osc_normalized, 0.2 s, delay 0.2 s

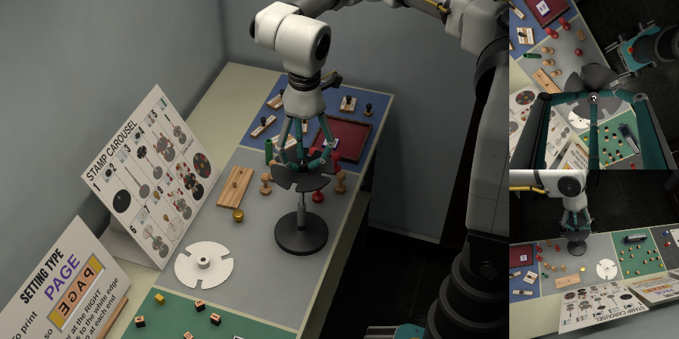R 397 -57 231, 0 1 -100, -51 86 1, 21, tips 0 -17 199, 15 8 198, -15 7 199. Base. Camera 74 830 1140, 31 -64 -70, -91 -40 -4

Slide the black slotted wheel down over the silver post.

[-0.001, 0.001, -0.197, 0.000, 0.000, 0.000, 0.92, 0.000, 0.000, 0.000, 0.000, 0.000, 0.000, 0.000, 0.000, 0.000, 0.000, 0.000, 0.000]
